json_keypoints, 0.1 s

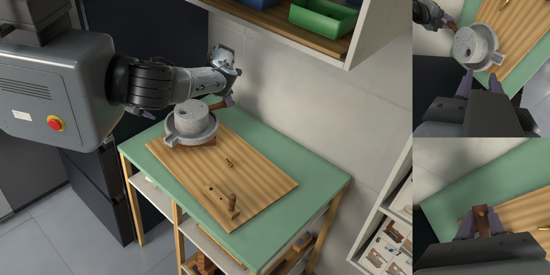R 665 -306 151, 24 -26 -93, -73 -68 0, 31. L 387 -73 251, 53 -35 -77, -78 15 -61, 38. Base. Camera -619 -580 1125, 71 21 -67, 29 -96 1
{"right": {"points": [635.9, -274.7, 262.9, 683.6, -288.6, 150.7, 646.1, -323.4, 150.8]}, "left": {"points": [323.3, -31.2, 343.9, 364.2, -68.8, 233.6, 409.9, -77.4, 268.9]}, "base": [0.0, 0.0, 0.000]}

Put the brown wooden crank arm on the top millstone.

{"right": {"points": [630.3, -269.2, 263.0, 666.4, -293.6, 150.7, 651.7, -307.2, 150.8]}, "left": {"points": [323.5, -31.4, 344.1, 364.4, -69.0, 233.8, 410.0, -77.6, 269.1]}, "base": [-0.1, -0.2, 0.000]}
